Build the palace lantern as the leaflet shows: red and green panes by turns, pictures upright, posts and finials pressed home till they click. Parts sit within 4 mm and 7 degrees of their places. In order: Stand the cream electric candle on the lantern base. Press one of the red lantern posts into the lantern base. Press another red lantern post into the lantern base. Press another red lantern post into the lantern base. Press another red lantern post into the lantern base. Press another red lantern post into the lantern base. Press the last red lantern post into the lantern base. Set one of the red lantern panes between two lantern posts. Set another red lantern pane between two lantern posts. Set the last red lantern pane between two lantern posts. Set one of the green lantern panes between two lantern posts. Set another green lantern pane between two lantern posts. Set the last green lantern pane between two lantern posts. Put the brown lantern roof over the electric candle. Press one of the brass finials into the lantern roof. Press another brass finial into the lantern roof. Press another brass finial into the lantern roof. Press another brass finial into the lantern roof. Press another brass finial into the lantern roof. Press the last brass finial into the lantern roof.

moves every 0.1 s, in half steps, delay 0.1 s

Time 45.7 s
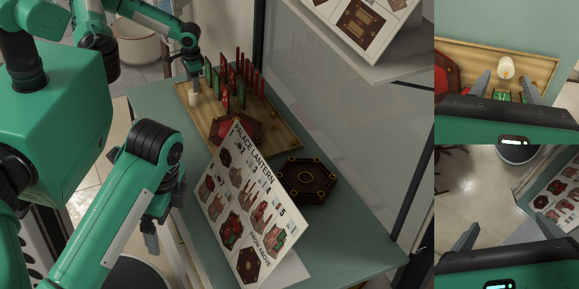C543 R466689392499600500531500595110e418675325 L465782621499600500463499593062e383684628

L497548500e519518506
L499534499
L497516497
hold
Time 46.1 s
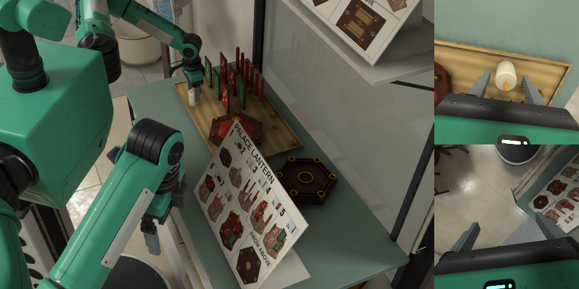C543 R466689393499600500531500595110e418675325 L465792622499600500463499593062e387687629

hold
L497498500500500500460
L497498500500500500460
L499498499501500499460
